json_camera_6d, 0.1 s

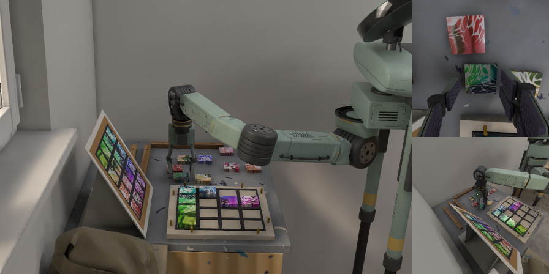R -81 102 1905, -3 93 37, 100 0 8, 57. Base. Camera 847, 3 -93 -37
{"arm": {"position": [-0.081, 0.102, 1.905], "rotation": [-0.079, -0.373, 0.924, 0.996, -0.003, 0.084], "gripper": 0.057}, "base": [0.000, 0.000, 0.000]}

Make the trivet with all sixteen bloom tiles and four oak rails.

{"arm": {"position": [-0.081, 0.104, 1.905], "rotation": [-0.078, -0.374, 0.924, 0.997, -0.002, 0.084], "gripper": 0.057}, "base": [0.000, 0.000, 0.000]}
